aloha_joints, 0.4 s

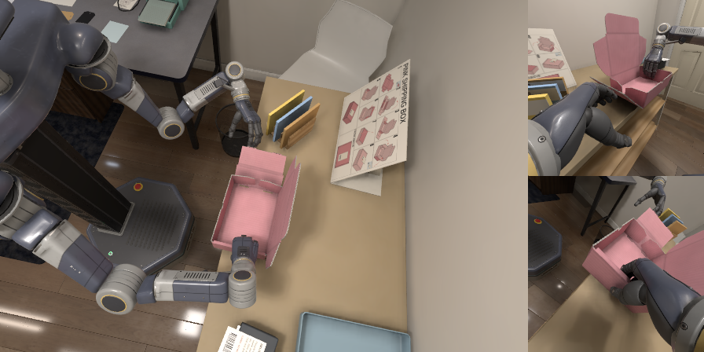R joints 21 60 -42 47 73 -97 -87, 570 -149 813, 0 0 -100, -17 98 0, 3, tips 17 50 122, 21 69 125, 4 66 123, -12 63 119, -27 68 109. L joints 18 31 23 79 58 -110 -37, 486 240 860, -11 -67 -73, -84 46 -30, 83, tips 15 3 124, 21 -96 125, 4 -96 125, -13 -97 122, -28 -95 107. Torso joints 507. Base. Camera 612 -302 1753, -2 42 -91, 98 19 7
[0.320, 0.541, 0.410, 1.381, 1.015, -1.928, -0.651, 0.87, 0.015, 0.003, 0.124, 0.021, -0.096, 0.125, 0.004, -0.096, 0.125, -0.013, -0.097, 0.122, -0.028, -0.095, 0.107, 0.368, 1.054, -0.734, 0.819, 1.278, -1.693, -1.510, 0.03, 0.017, 0.050, 0.122, 0.021, 0.069, 0.125, 0.004, 0.066, 0.123, -0.012, 0.063, 0.119, -0.027, 0.068, 0.109, 0.507, 0.000, 0.000, 0.000]

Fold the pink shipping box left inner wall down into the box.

[0.320, 0.644, 0.198, 1.342, 1.057, -1.947, -0.590, 0.87, 0.015, 0.003, 0.124, 0.021, -0.096, 0.125, 0.004, -0.097, 0.125, -0.013, -0.097, 0.122, -0.028, -0.097, 0.106, 0.367, 1.055, -0.734, 0.819, 1.278, -1.694, -1.510, 0.00, 0.016, 0.077, 0.106, 0.020, 0.046, 0.117, 0.005, 0.058, 0.120, -0.012, 0.061, 0.119, -0.027, 0.067, 0.109, 0.507, 0.000, 0.000, 0.000]
